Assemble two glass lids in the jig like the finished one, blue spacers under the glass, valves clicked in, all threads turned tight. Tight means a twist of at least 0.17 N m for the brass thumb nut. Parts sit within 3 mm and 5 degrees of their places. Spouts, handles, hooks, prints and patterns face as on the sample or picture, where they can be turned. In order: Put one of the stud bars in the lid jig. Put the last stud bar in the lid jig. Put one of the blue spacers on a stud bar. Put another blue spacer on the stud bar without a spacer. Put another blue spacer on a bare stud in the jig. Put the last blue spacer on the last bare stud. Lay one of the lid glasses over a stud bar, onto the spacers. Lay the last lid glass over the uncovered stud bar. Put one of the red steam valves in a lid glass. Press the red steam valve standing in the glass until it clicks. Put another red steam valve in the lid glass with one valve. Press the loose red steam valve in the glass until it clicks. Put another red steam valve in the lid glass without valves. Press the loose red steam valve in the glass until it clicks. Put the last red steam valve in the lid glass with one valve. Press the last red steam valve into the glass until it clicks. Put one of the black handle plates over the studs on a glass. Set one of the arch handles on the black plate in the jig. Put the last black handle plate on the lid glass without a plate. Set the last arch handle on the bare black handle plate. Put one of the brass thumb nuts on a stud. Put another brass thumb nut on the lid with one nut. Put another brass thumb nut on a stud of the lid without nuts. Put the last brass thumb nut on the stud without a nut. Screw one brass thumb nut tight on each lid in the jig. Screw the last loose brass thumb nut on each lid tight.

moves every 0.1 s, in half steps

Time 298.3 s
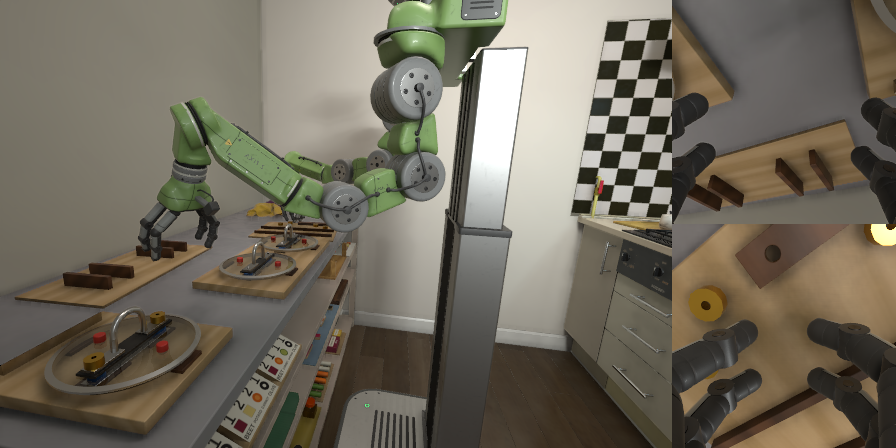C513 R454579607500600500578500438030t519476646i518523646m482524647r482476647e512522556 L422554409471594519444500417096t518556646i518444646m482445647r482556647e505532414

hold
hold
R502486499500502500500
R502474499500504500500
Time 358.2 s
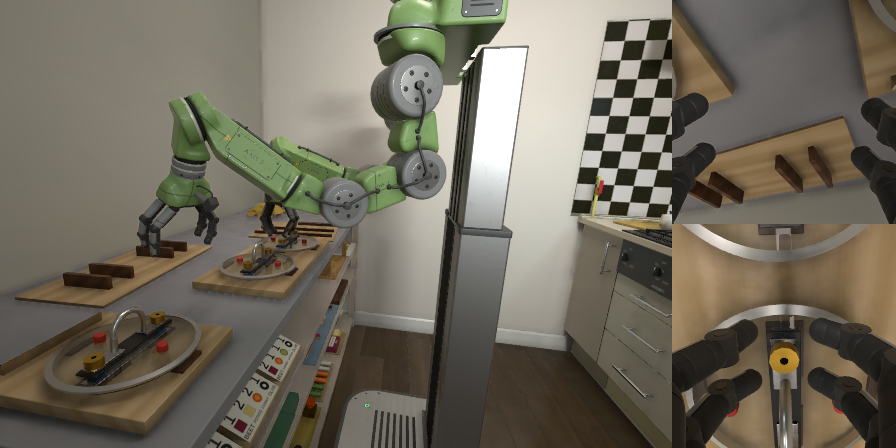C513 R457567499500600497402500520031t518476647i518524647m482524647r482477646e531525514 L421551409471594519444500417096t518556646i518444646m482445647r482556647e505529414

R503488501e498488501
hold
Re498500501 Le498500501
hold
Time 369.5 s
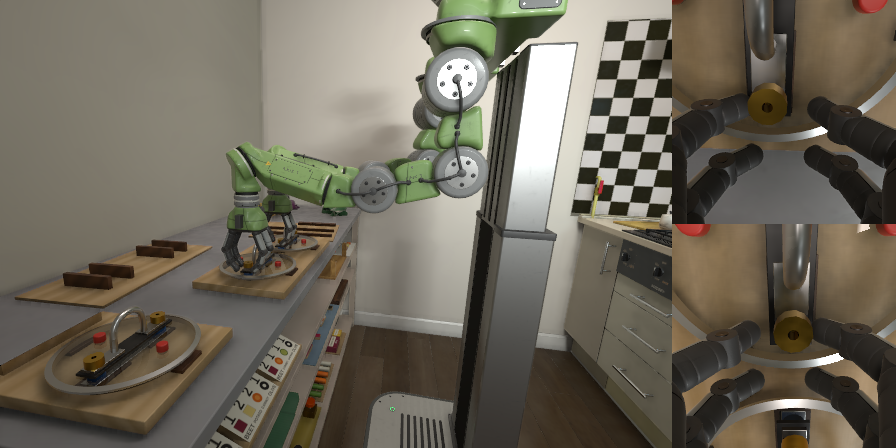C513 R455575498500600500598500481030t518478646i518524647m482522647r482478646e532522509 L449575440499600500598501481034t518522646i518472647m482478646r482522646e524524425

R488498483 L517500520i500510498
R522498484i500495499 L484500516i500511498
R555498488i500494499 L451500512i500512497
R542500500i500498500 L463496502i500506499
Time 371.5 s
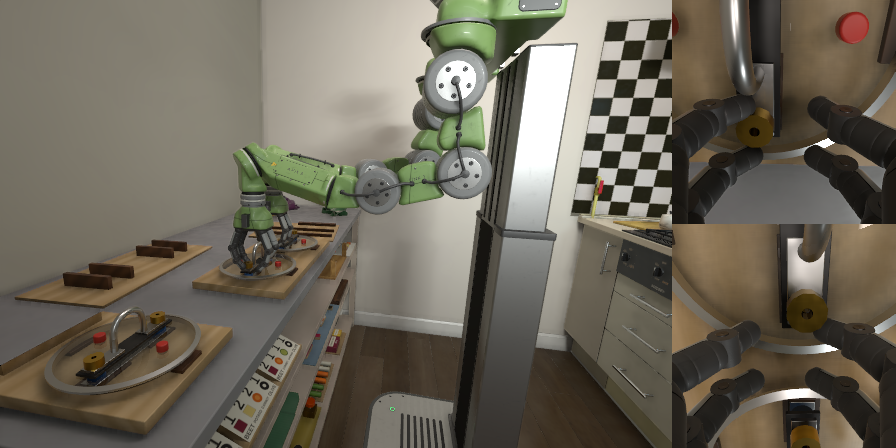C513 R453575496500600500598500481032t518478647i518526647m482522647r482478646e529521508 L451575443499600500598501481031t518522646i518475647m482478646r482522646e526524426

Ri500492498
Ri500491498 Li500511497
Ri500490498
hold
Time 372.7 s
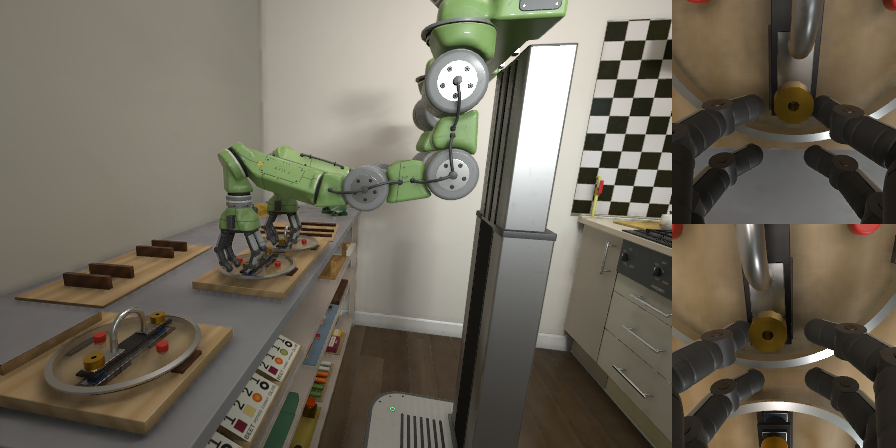C513 R460575499499600500598501481032t518473648i518521647m482522647r482478646e537524510 L444576439500600500598500480029t519524647i518479647m482478646r482522646e519523426

R500502519t501508498 L506496487
R460502518t500509498 L548496486t500496499
R454498507t500507498 L552500493t500497500
R484496491t499500500 L520500508t500500501
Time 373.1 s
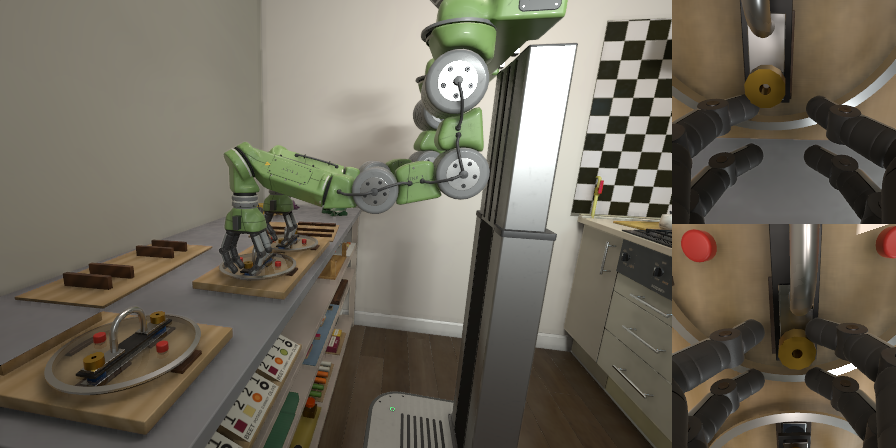C513 R455575502500600500598500481025t519481646i518523647m482522647r482478646e531522510 L449575436499600500598501481030t519521646i518474648m482478646r482522646e525524424

R506498479t500497501 L499500523
R504498473 L502500531t500501500i500506498
R492498477 L513500527
R485498482i500497499 L522500520i500508498
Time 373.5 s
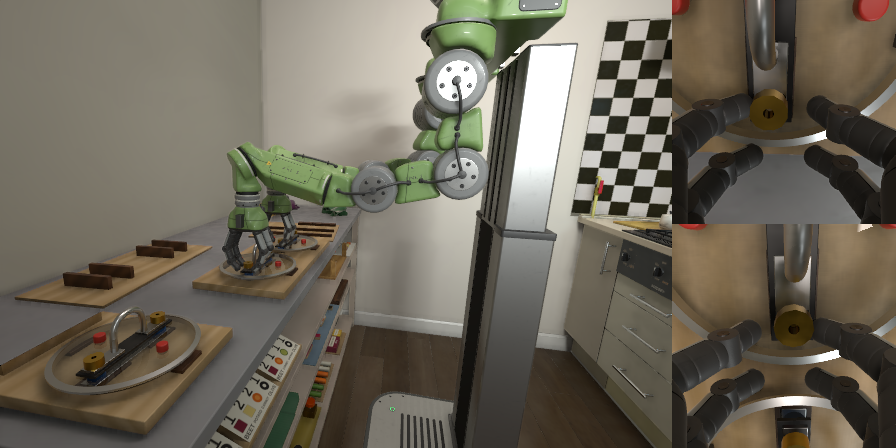C513 R455575498500600500598500481030t519479647i518525647m482522647r482478646e531521508 L449575441499600500598501481033t519522647i518473647m482478646r482522646e525523426

R508498485i500496499 L501500516i500509498
R547498484i500494498 L459500516i500511497
R553500495i500497499 L454500507i500509498
R520500510i500499500 L483498493i500501500
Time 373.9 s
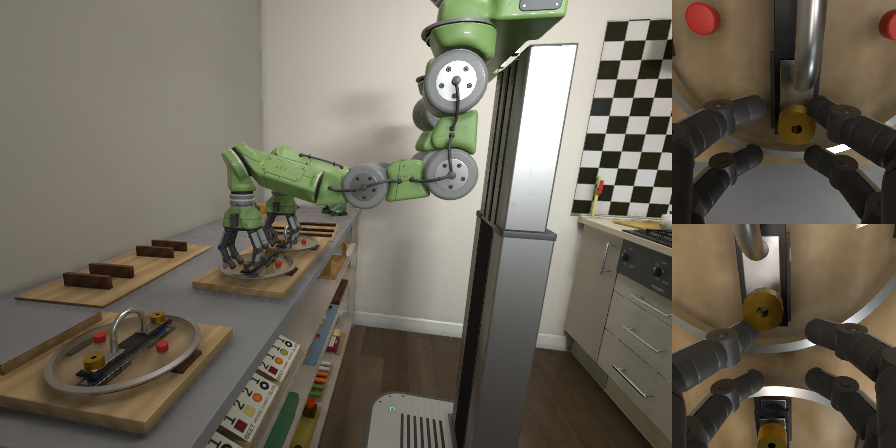C513 R460575495499600500598501481029t519476647i518521646m482522647r482478646e536523508 L444575444500600500598500481025t519522647i518482645m482478646r482522646e519522427

R499500523i500501500 L504498482i500497501
R501500529i500501501 L504498473i500496501
R513502527t500504499 L494498475i500497501
R522502522t500506498 L485498482
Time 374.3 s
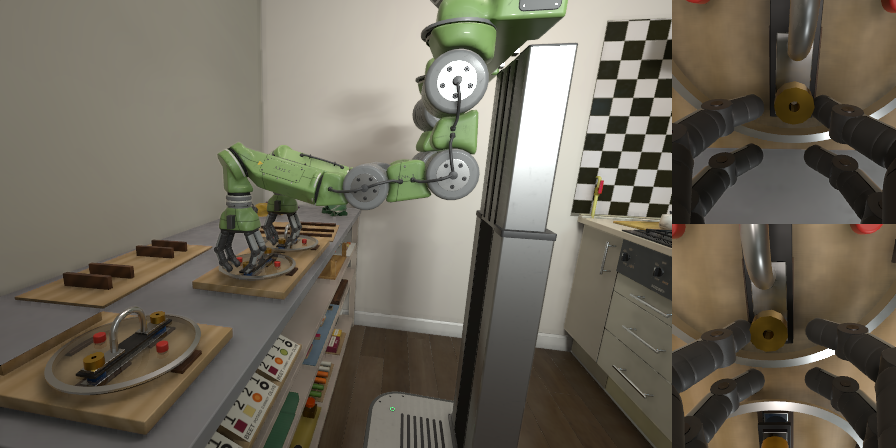C513 R460575499499600500598501481032t518473648i518522647m482522647r482478646e537523510 L443575439500600500598500480029t519524647i518479646m482478646r482522646e519522426

R500500519 L506498485
R460502518t500509498 L545498485t499496499
R454500507t500508498 L552498493
R485498492t500501500 L520498508t500499500
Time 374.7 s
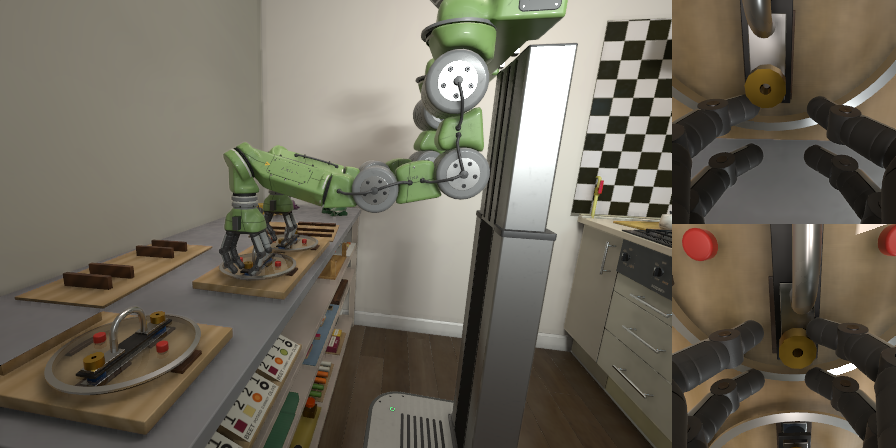C513 R455576502500600500598500481026t518481646i518523647m482522647r482478646e531522510 L449575436499600500598501481031t518521646i518475647m482478646r482522646e525523424

R506498479t500497501 L501500523t500501500
R504498473i500498499 L502500531i500505498
R494498477 L511500528t500501500i500507498
R485498482i500497499 L522500520i500509498
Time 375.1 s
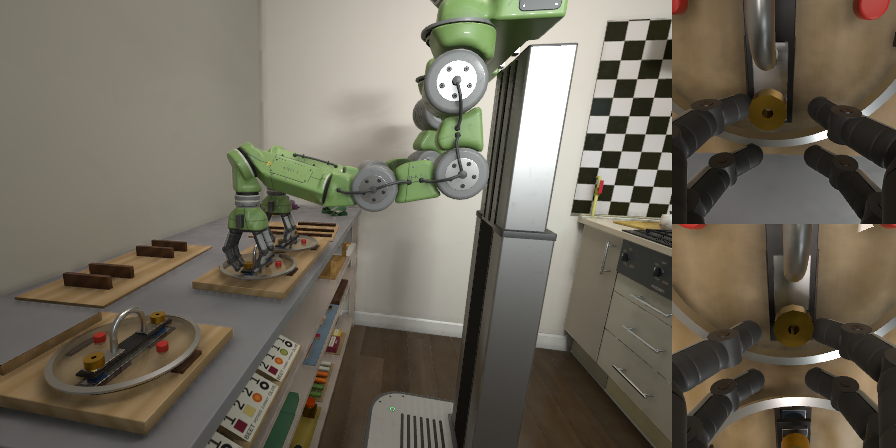C513 R455576498500600500598500481030t518478647i518525647m482522647r482478646e531521508 L449575441499600500598501481034t518522646i518472647m482478646r482522646e525523426

R506496485i500495499 L499500517i500510498
R548498486e508500499 L459500516i500511498e449498513
R553500495i500497499 L454498507i500509498
R522500509i500501500 L483496493i500501500
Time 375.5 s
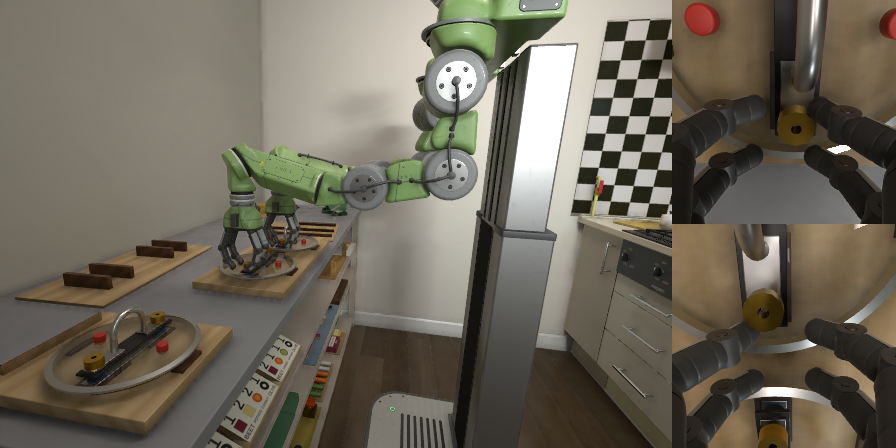C513 R460575495500600500598500481029t518476647i518521646m482522647r482478646e536522508 L444575444500600500598500480025t518523647i518482646m482478646r482522646e519522427

R501500523i500501500 L504498482i500497501
R503500528t501503499 L504498473t500498500i500496501
R511500528t501504499 L494498475
R522502522t501506498 L486498484
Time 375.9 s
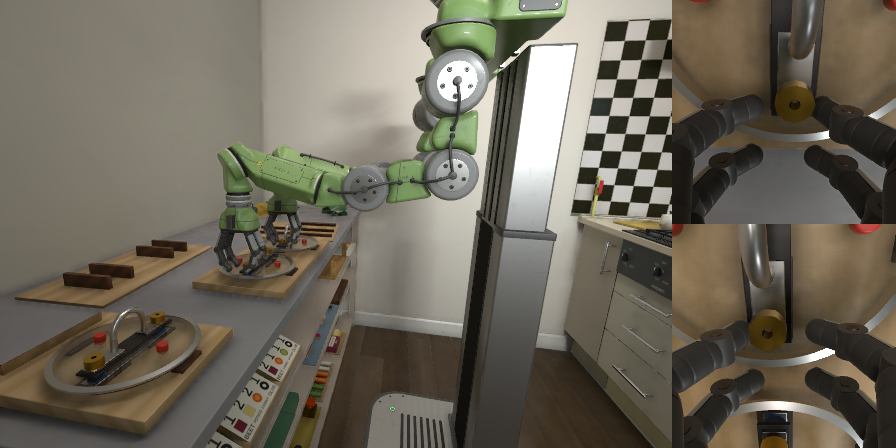C513 R460575499500600500598501481032t518473648i518522646m482522647r482478646e537522510 L443576439500600500598500480029t518524647i518479646m482478646r482522646e519523426

R500502519t501508498 L506498487t500497499i500499500
R460502518t500510498 L546496487t500496499
R454498509t500508498 L552498493
R485496492t499500500 L522500508t501500500
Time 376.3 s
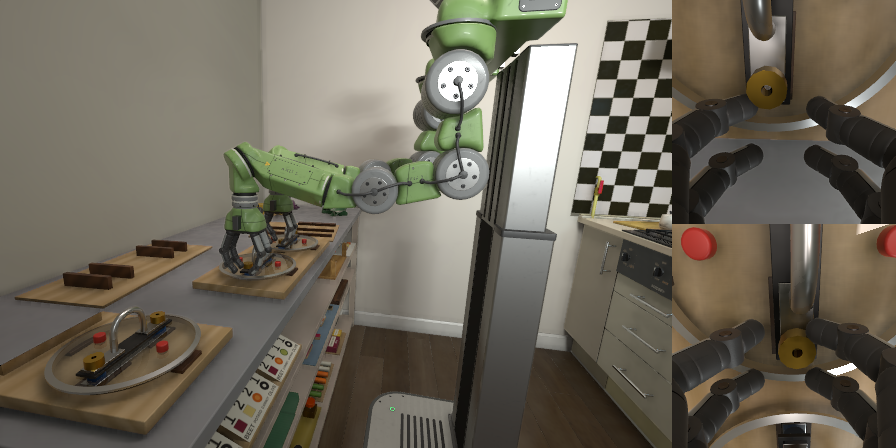C513 R455575503500600500598500481025t519481646i518523647m482522647r482478646e532521510 L449575437499600500598501481032t518521646i518473647m482478646r482522646e525524424

R506498479t500497501 L501502523t500501500
R504498473 L503502528i500507499
R494498475t500498501 L513500525i500508498
R483498482i500497500 L522500520i500510498
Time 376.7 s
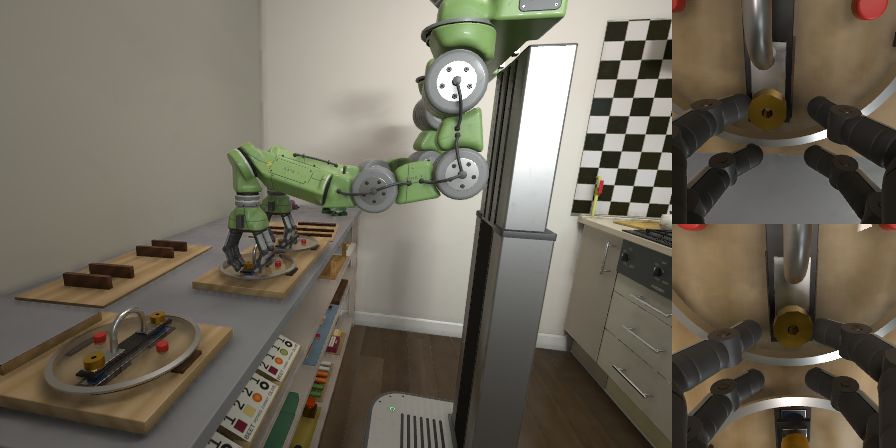C513 R455576498500600500598500481030t519479647i518525647m482522647r482478646e531520508 L449575441499600500598501481034t518522646i518472648m482478646r482522646e525524426

R484498491 L521500512i500511498
R492498496i500495499 Li500512497
Ri500493498 Li500513497
R503498501i500492498 Li500513497
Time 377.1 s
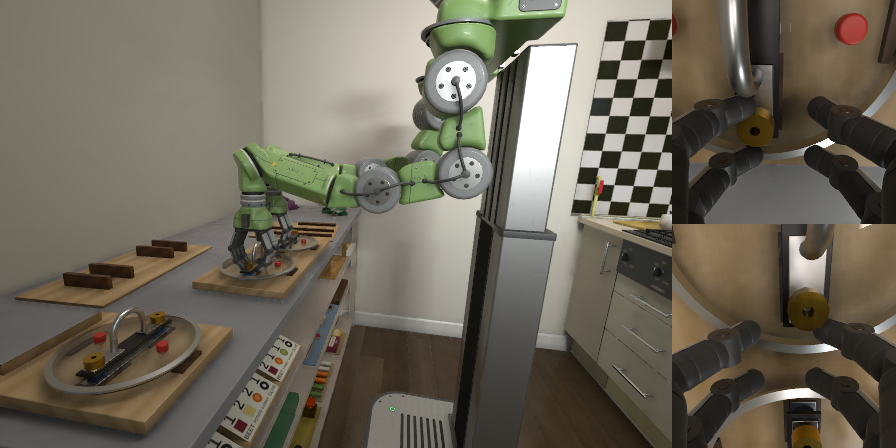C513 R453575496500600500598500481031t519478647i518526648m482522647r482478646e529519508 L451575443499600500598501480031t518522646i518475647m482478646r482522646e526524426

Ri500492498
Ri500491498 Li500511497
hold
R511498501i500491498 L493498498
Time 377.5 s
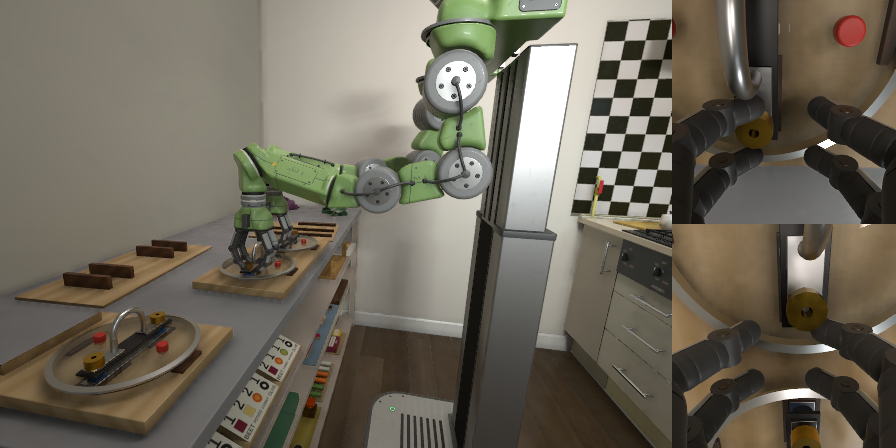C513 R453576496500600500598500481030t519478647i518525647m482522647r482478646e529520508 L451575443499600500598501480025t518522646i518481646m482478646r482522646e526524426

R542498494i500491498 L461498505i500506498
R559498493i500492498 L443498507
R537500502i500500499 L467496496i500499500
R506500517i500504501 L499498485i500494501
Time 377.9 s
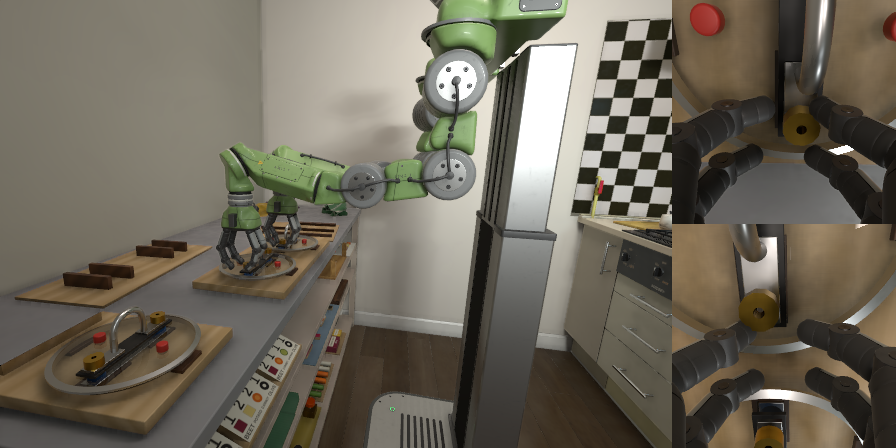C513 R460575495499600500598501481024t518476648i518516645m482522647r482478646e537522508 L444575444500600500598500480021t518523647i518486644m482478646r482522646e519522427

R501500527t500503499i500506501 L506498475i500492502
R510500528 L497498473
R519500525t501505498 L487498479t500498500
R513502521t501507498 L493498485
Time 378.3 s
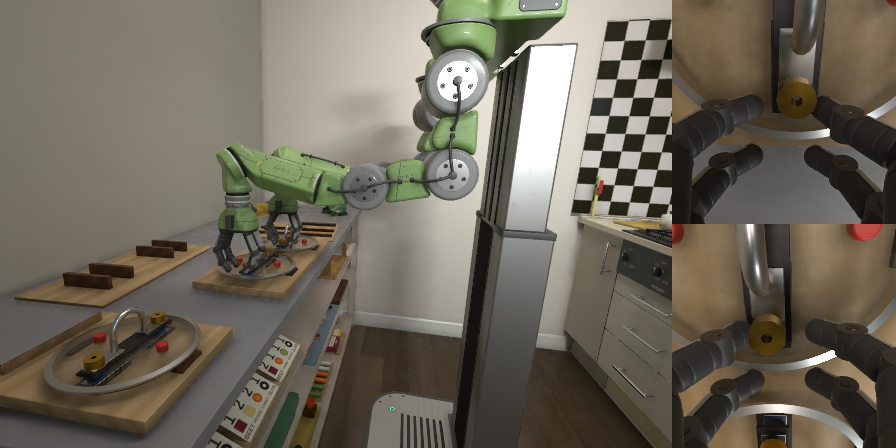C513 R460575499499600500598501481032t518473648i518521646m482522647r482478646e538522510 L443575439500600500598500480029t518524647i518479646m482478646r482522646e519522425

R477502518t501509497 L531498485t500496499
R451500512t500509498 L556498490t500496499
R470496498t500502500 L537500502t500499499
R501498483t500498501 L506500517t500501500
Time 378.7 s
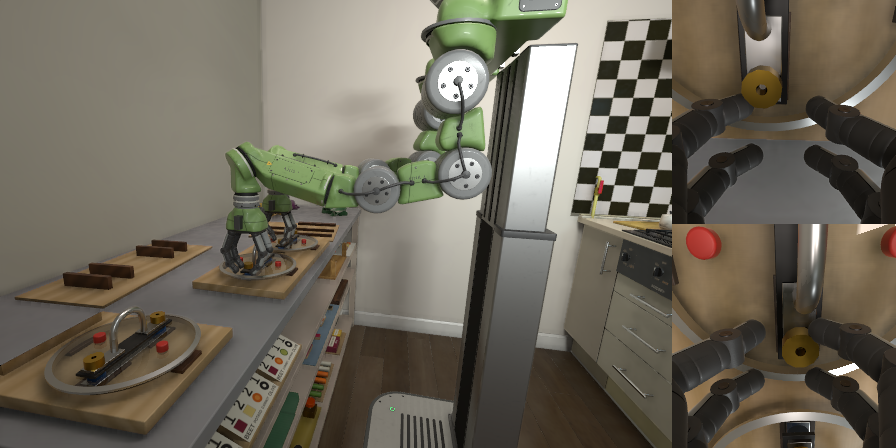C513 R455575502500600500598500481026t519481645i518524647m482522647r482478646e531520510 L449575437499600500598501481033t518521646i518472647m482478646r482522646e525523424

R507500477i500498500 L500502525i500507499
R498498475t500498501 L510502528i500508499
R487498479i500497500 L518500523i500509498
R493498485 L513500519i500510498
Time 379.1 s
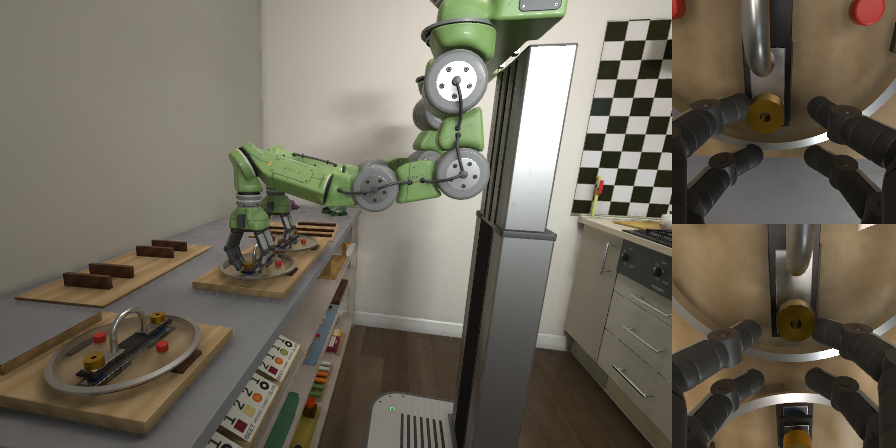C513 R454576497500600500598500481030t519479647i518525647m482522647r482478646e530520508 L450575442499600500598501481034t518522646i518472648m482478646r482522646e525523426

R531498485i500495499e497496497 L476502517i500512497e466500512
R558498489i500494499 L451500512i500512497
R537500502i500498500 L468496500i500504499
R506500519i500501500 L499498485i500497501
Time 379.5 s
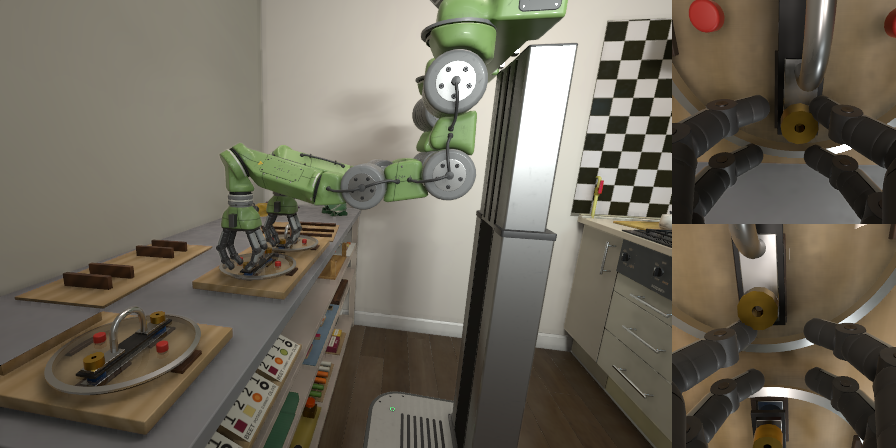C513 R460575495499600500598501481029t518475648i518520647m482522647r482478646e537521508 L444575444500600500598500481024t519523647i518483645m482478646r482522646e519522427

R501500527t500503499 L506498475
R510502528 L497498473i500496501
R519502525t500505498 L487498481t500498500
R513502521t500507498 L493498485
